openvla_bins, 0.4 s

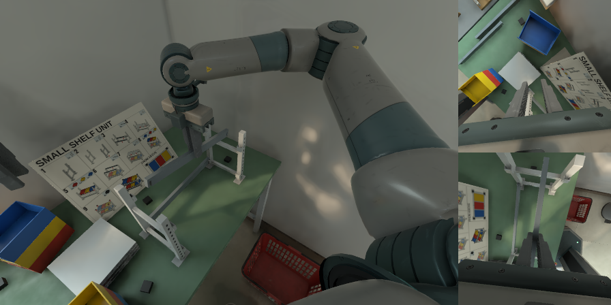R -103 -3 594, 1 69 73, 84 39 -38, 12. L -480 56 441, 0 71 70, -44 -63 64, 32. Base. Head -26 45. Camera 701, 0 -71 -71

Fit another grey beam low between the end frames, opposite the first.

130 140 131 127 127 129 0 128 128 128 128 128 128 63 128 128 128 128 128
